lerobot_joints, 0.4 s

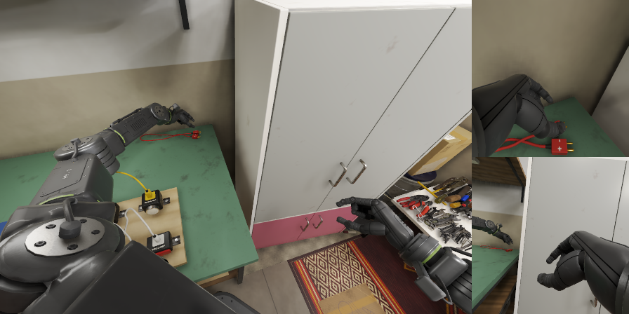R joints 49 73 -73 133 24 -1 79, 411 -82 161, 6 79 -61, 77 35 54, 11, tips 13 22 105, 13 56 105, 6 36 62, -8 34 56, -18 33 50. L joints 51 63 -54 51 104 -31 21, 631 547 63, 43 -50 -75, -76 -65 -1, 24, tips 13 -14 104, 13 -65 105, 5 -36 62, -9 -34 55, -18 -33 50. Torso joints 672. Base. Head 29 46. Camera 124 40 543, 61 33 -72, 48 -88 0
{"right_j1.pos": 49.5, "right_j2.pos": 73.2, "right_j3.pos": -72.9, "right_j4.pos": 132.8, "right_j5.pos": 24.1, "right_j6.pos": -1.2, "right_j7.pos": 78.9, "right_grip.pos": 14, "right_thumb_x.pos": 13.1, "right_thumb_y.pos": 22.4, "right_thumb_z.pos": 104.9, "right_index_x.pos": 12.5, "right_index_y.pos": 56.1, "right_index_z.pos": 105.1, "right_middle_x.pos": 5.7, "right_middle_y.pos": 36.3, "right_middle_z.pos": 62.3, "right_ring_x.pos": -8.0, "right_ring_y.pos": 33.6, "right_ring_z.pos": 55.7, "right_little_x.pos": -17.6, "right_little_y.pos": 33.3, "right_little_z.pos": 49.7, "left_j1.pos": 51.2, "left_j2.pos": 62.9, "left_j3.pos": -53.9, "left_j4.pos": 51.0, "left_j5.pos": 104.4, "left_j6.pos": -30.5, "left_j7.pos": 20.9, "left_grip.pos": 30, "left_thumb_x.pos": 12.8, "left_thumb_y.pos": -13.8, "left_thumb_z.pos": 104.2, "left_index_x.pos": 12.7, "left_index_y.pos": -64.6, "left_index_z.pos": 105.4, "left_middle_x.pos": 5.1, "left_middle_y.pos": -36.1, "left_middle_z.pos": 62.2, "left_ring_x.pos": -8.5, "left_ring_y.pos": -33.6, "left_ring_z.pos": 55.4, "left_little_x.pos": -18.1, "left_little_y.pos": -32.9, "left_little_z.pos": 50.1, "t1.pos": 671.5, "forward.pos": 0.0, "left.pos": 0.0, "turn_left.pos": 0.0, "pan.pos": 28.7, "tilt.pos": 45.7}

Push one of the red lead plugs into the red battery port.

{"right_j1.pos": 49.3, "right_j2.pos": 73.2, "right_j3.pos": -72.8, "right_j4.pos": 132.7, "right_j5.pos": 24.0, "right_j6.pos": -1.1, "right_j7.pos": 78.9, "right_grip.pos": 14, "right_thumb_x.pos": 12.9, "right_thumb_y.pos": 22.5, "right_thumb_z.pos": 104.9, "right_index_x.pos": 12.4, "right_index_y.pos": 56.0, "right_index_z.pos": 105.1, "right_middle_x.pos": 5.7, "right_middle_y.pos": 36.2, "right_middle_z.pos": 62.3, "right_ring_x.pos": -8.0, "right_ring_y.pos": 33.6, "right_ring_z.pos": 55.7, "right_little_x.pos": -17.4, "right_little_y.pos": 33.3, "right_little_z.pos": 49.8, "left_j1.pos": 50.2, "left_j2.pos": 60.1, "left_j3.pos": -54.5, "left_j4.pos": 46.5, "left_j5.pos": 107.7, "left_j6.pos": -28.4, "left_j7.pos": 17.4, "left_grip.pos": 29, "left_thumb_x.pos": 13.1, "left_thumb_y.pos": -14.0, "left_thumb_z.pos": 104.1, "left_index_x.pos": 12.7, "left_index_y.pos": -64.9, "left_index_z.pos": 105.3, "left_middle_x.pos": 5.1, "left_middle_y.pos": -36.1, "left_middle_z.pos": 62.3, "left_ring_x.pos": -8.6, "left_ring_y.pos": -33.4, "left_ring_z.pos": 55.6, "left_little_x.pos": -17.9, "left_little_y.pos": -32.9, "left_little_z.pos": 50.2, "t1.pos": 672.1, "forward.pos": 0.1, "left.pos": 0.0, "turn_left.pos": 0.0, "pan.pos": 28.7, "tilt.pos": 45.7}
